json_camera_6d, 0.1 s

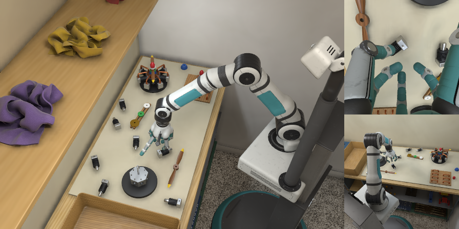R -54 136 1726, -7 66 75, -43 -70 57, 49, tips 0 -32 147, 117 -38 125, 19 26 147, -19 27 147, -6 -2 136. Base. Camera 1487, 0 -67 -74
{"arm": {"position": [-0.054, 0.136, 1.726], "rotation": [-0.898, 0.285, -0.334, -0.433, -0.699, 0.569], "gripper": 0.049, "thumb": [0.000, -0.032, 0.147], "index": [0.117, -0.038, 0.125], "middle": [0.019, 0.026, 0.147], "ring": [-0.019, 0.027, 0.147], "little": [-0.006, -0.002, 0.136]}, "base": [0.000, 0.000, 0.000]}

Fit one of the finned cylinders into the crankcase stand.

{"arm": {"position": [-0.052, 0.153, 1.750], "rotation": [-0.887, 0.306, -0.346, -0.457, -0.695, 0.556], "gripper": 0.049, "thumb": [0.000, -0.032, 0.147], "index": [0.117, -0.038, 0.125], "middle": [0.020, 0.027, 0.147], "ring": [-0.019, 0.027, 0.146], "little": [0.006, 0.002, 0.125]}, "base": [0.000, 0.000, 0.000]}
